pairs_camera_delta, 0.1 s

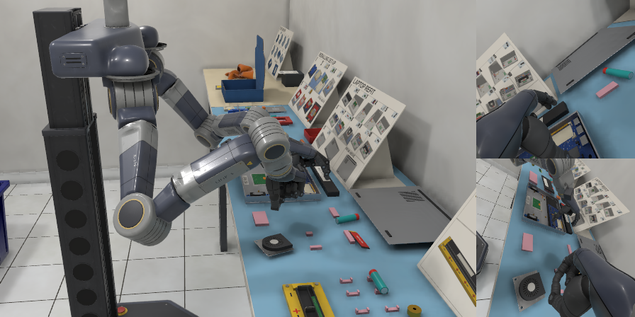R 94 116 1113, 1 93 36, 41 -33 85, 0, tips 17 41 106, 20 50 107, 7 45 63, -10 43 56, -22 42 51. L 206 61 1418, 22 90 37, -97 24 0, 93, tips 15 7 124, 24 -100 125, 7 -101 125, -10 -40 66, -21 -39 59. Base. Camera 620, 0 -93 -36

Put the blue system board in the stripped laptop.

R: position x=+0 y=+0 z=+0 grip=+1 thumb thumb_x=+3 thumb_y=+16 thumb_z=-11 index index_x=+3 index_y=-14 index_z=-11 middle middle_x=+0 middle_y=-1 middle_z=+1 ring ring_x=+0 ring_y=+0 ring_z=+0 little little_x=+0 little_y=+0 little_z=+0 | L: position x=+0 y=+8 z=+1 rotation rx=-0.1 ry=+0.1 rz=-0.1 grip=-1 thumb thumb_x=+0 thumb_y=-1 thumb_z=+0 index index_x=+0 index_y=+0 index_z=+0 middle middle_x=+0 middle_y=+0 middle_z=+0 ring ring_x=+0 ring_y=+0 ring_z=+0 little little_x=+0 little_y=+0 little_z=+0 | base forward=+0 left=+0 turn_left=+0.0
